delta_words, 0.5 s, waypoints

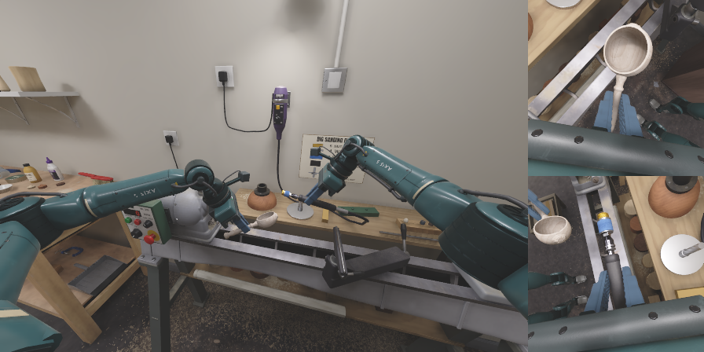R 148 317 487, -50 85 15, 29 1 96, 20. L -57 359 404, 46 88 14, 26 2 -97, 11. Base. Head 18 26. Camera 511, 0 43 90, 100 0 0

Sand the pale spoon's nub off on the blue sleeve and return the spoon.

R up 1 close 20 L right 44 up 28 near 17 tipnear 21 ccw 22 tipright 11 close 11 B500500500
